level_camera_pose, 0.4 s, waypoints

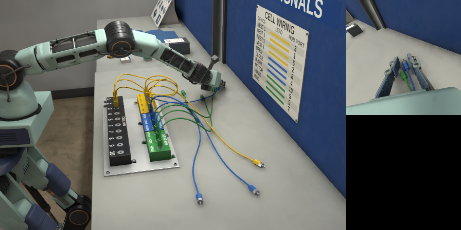R 179 665 1610, 38 50 78, 90 0 -44, 29. Base. Camera 687, -1 45 89, 100 3 0
R545666652538550578590500456029 B500500500

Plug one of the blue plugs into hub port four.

R545667652538550578590500456019
